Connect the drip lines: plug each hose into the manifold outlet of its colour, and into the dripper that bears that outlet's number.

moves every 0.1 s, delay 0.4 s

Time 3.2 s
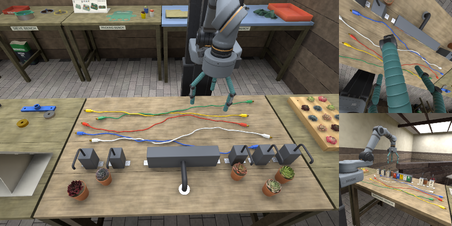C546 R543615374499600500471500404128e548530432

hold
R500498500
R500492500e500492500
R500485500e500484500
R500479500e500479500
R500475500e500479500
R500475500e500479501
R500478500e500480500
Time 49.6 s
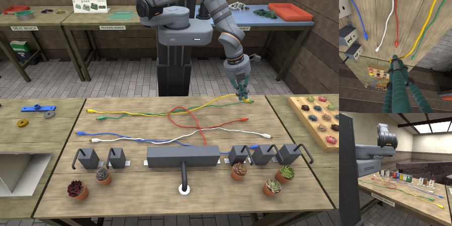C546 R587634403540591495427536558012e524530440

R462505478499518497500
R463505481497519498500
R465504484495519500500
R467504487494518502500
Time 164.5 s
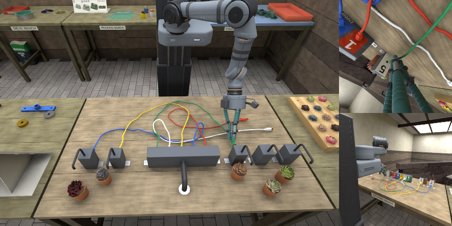C546 R577667367502580440497560580011e565550419

hold
hold
R499500499500505500500
R499500498500509500500
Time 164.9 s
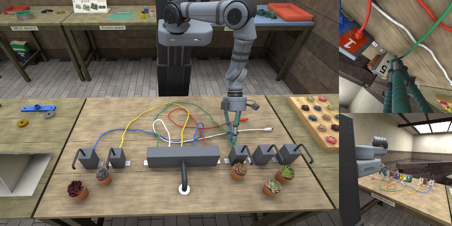C546 R577667366502580440497560580011e565550419

R500500498
R500500498500502500500
R499499496
R500499495
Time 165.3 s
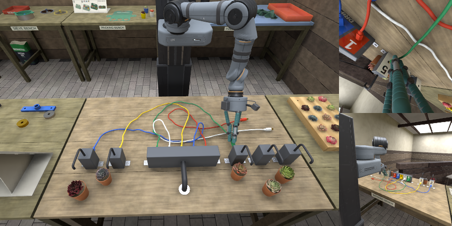C546 R577667366498580440503560580011e567550419

R500500494
R500500493
hold
R500500493
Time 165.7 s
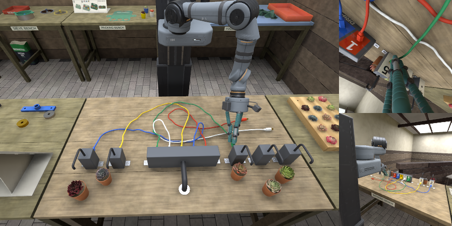C546 R577667364497580440504560580011e567550418

hold
hold
R501500498
R502500502
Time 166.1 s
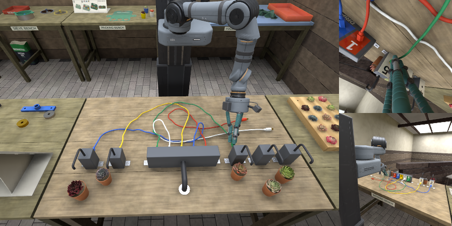C546 R577667364497581441504559580011e567550418

hold
R501500500
R500500495
R499500493
R499500493
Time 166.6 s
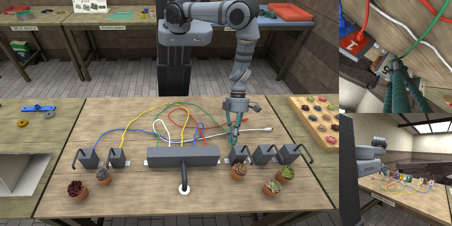C546 R577667365497580440504560580011e568550419

hold
hold
R499501498
R499501502
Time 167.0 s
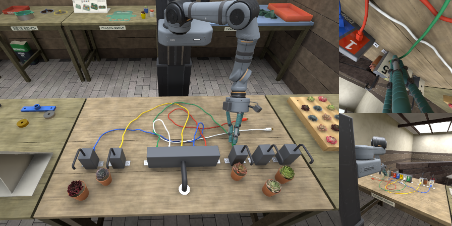C546 R578667364497580441504559580011e567550418

hold
R499501499
R499500495
R499500493
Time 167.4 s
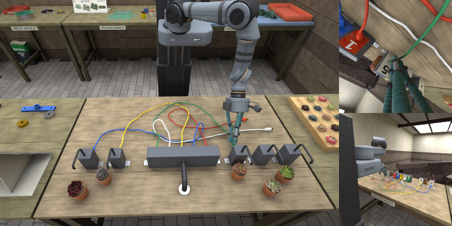C546 R577667365497580440504560580011e567550419

hold
hold
R500499493
R499500489
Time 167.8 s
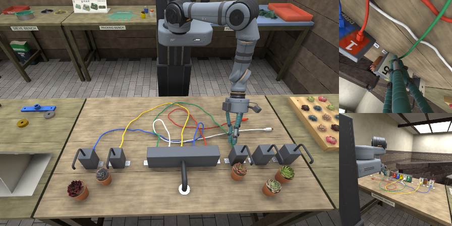C546 R577667363497580440504560580011e567551418

R499500485
R498501485
R498501481
R498501478
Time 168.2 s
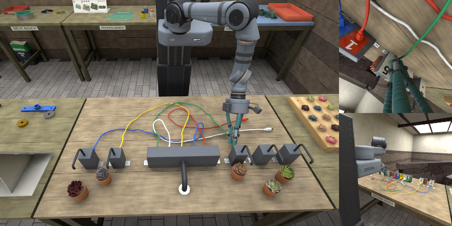C546 R577667362497581441504559580011e566551417

R497501478
R497501475
R497501474
hold
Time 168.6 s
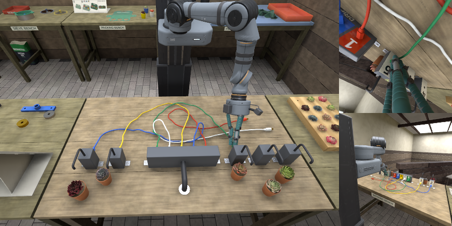C546 R577667361497581442504558581011e566551415

hold
R498502483
R499502491
R499502497
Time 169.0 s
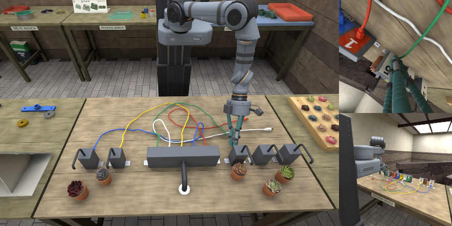C546 R577667361497582443504557582011e566551415

R500502502
R500502503
hold
hold
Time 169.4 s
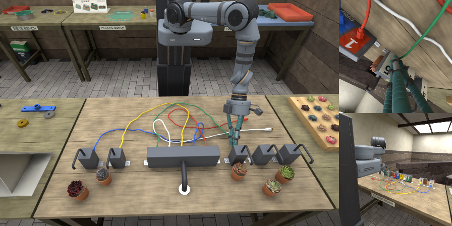C546 R577667361497581441504559580011e566551416

R500500500500500500500
hold
hold
hold
R501500501500500500517
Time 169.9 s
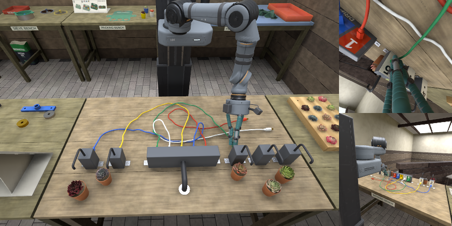C546 R577667361497579439504561579011e567552417

hold
hold
R500500500
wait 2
R500498502
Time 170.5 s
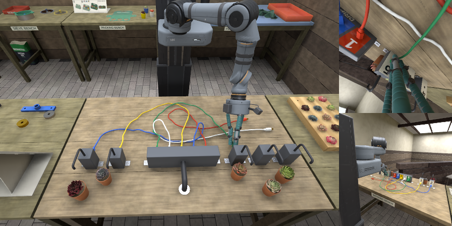C546 R577667361497579439504561579023e567552417

R501494507501500500500
R502491511501497500500
R503489513501491500500
R503489513500486501500
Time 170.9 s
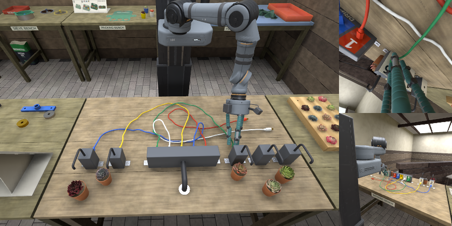C546 R577667362497579439504561579028e567551417

R503491512500484501500
R504494512501482500500
R505495512501481500500
R504496512501482500500
